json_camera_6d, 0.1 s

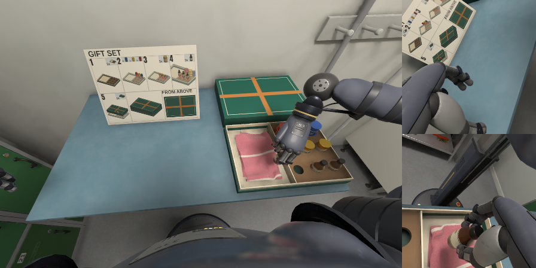R 272 70 492, -1 57 82, -49 71 -50, 26, tips 15 26 124, 24 66 125, 7 67 125, -10 42 56, -22 42 51. L -471 148 326, 0 57 82, -58 67 -47, 65, tips 15 -7 125, 24 -87 126, 6 -87 125, -10 -40 66, -21 -39 59. Base. Head -10 55. Camera 557, 0 -57 -82
{"right": {"position": [0.272, 0.070, 0.492], "rotation": [0.870, 0.410, -0.275, -0.493, 0.711, -0.501], "gripper": 0.026, "thumb": [0.015, 0.026, 0.124], "index": [0.024, 0.066, 0.125], "middle": [0.007, 0.067, 0.125], "ring": [-0.010, 0.042, 0.056], "little": [-0.022, 0.042, 0.051]}, "left": {"position": [-0.471, 0.148, 0.326], "rotation": [0.817, 0.471, -0.332, -0.576, 0.669, -0.469], "gripper": 0.065, "thumb": [0.015, -0.007, 0.125], "index": [0.024, -0.087, 0.126], "middle": [0.006, -0.087, 0.125], "ring": [-0.010, -0.040, 0.066], "little": [-0.021, -0.039, 0.059]}, "base": [0.000, 0.000, 0.000], "head": [-0.176, 0.960]}

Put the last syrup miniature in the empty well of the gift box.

{"right": {"position": [0.325, 0.078, 0.488], "rotation": [0.894, 0.367, -0.256, -0.448, 0.732, -0.514], "gripper": 0.011, "thumb": [0.016, 0.046, 0.118], "index": [0.022, 0.056, 0.122], "middle": [0.006, 0.056, 0.121], "ring": [-0.010, 0.042, 0.056], "little": [-0.021, 0.042, 0.051]}, "left": {"position": [-0.471, 0.148, 0.326], "rotation": [0.817, 0.471, -0.332, -0.576, 0.669, -0.469], "gripper": 0.066, "thumb": [0.015, -0.007, 0.125], "index": [0.024, -0.087, 0.126], "middle": [0.006, -0.087, 0.125], "ring": [-0.010, -0.041, 0.066], "little": [-0.021, -0.039, 0.059]}, "base": [0.000, 0.000, 0.000], "head": [-0.176, 0.960]}
